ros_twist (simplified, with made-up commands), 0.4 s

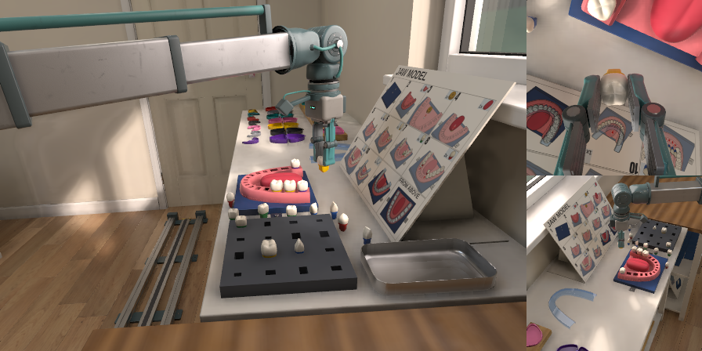R 485 -701 100, 0 0 -100, 90 43 -1, 23. Base. Camera -227 -573 338, 93 1 -36, -1 -100 -6

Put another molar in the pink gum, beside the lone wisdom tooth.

twist: {linear: {x: 0.187, y: 0.137, z: -0.002}, angular: {x: 0.03, y: 0.00, z: -0.47}}
gripper: {position: 0.000}
cmd_vel: {linear: {x: 0.000, y: 0.000}, angular: {z: 0.000}}
